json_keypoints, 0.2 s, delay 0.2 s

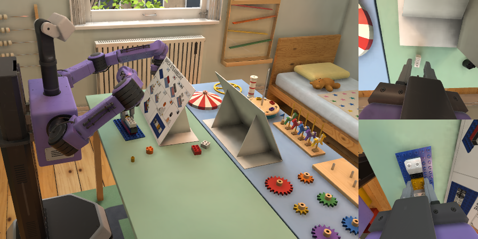R 371 27 58, 0 0 -100, 100 7 0, 31. L 621 285 70, -4 -20 -98, -98 20 0, 34. Base. Camera 6 -1394 889, 35 79 -50, 93 -37 6
{"right": {"points": [370.7, 26.7, 178.0, 345.8, 24.7, 57.9, 396.6, 28.5, 58.1]}, "left": {"points": [625.0, 309.4, 187.5, 594.3, 290.6, 70.0, 646.8, 279.9, 70.2]}, "base": [0.0, 0.0, 0.000]}

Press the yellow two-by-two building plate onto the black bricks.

{"right": {"points": [370.0, 26.6, 177.8, 338.5, 24.2, 57.8, 402.3, 28.9, 57.9]}, "left": {"points": [625.3, 309.2, 188.0, 594.5, 290.4, 70.4, 647.0, 279.6, 70.6]}, "base": [0.2, 0.0, 0.000]}
